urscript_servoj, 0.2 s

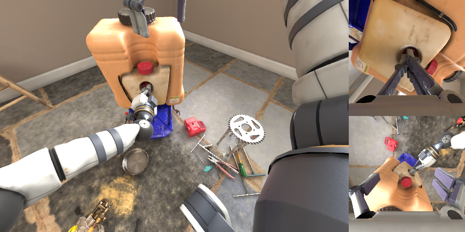R joints 170 50 89 87 -69 -114 42, 503 -285 641, 0 0 -100, 0 100 0, 120. L joints 124 -12 64 74 -16 51 -122, 596 -251 403, 76 -63 -17, 45 32 84, 0. Torso joints 19. Camera 234 -52 746, 41 -42 -81, -71 -70 0
servoj([2.9677, 0.8748, 1.5526, 1.5263, -1.2068, -1.9937, 0.7272]) # right
rq_move(0) # right
servoj([2.1659, -0.2076, 1.1083, 1.2953, -0.2867, 0.8885, -2.1336]) # left
rq_move(255) # left
set_torso([0.019])

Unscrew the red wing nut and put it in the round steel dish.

servoj([2.9662, 0.8760, 1.5522, 1.5285, -1.2076, -1.9912, 0.7275]) # right
servoj([2.3016, -0.2821, 0.9312, 1.2902, -0.1947, 0.9101, -2.4489]) # left
set_torso([0.021])
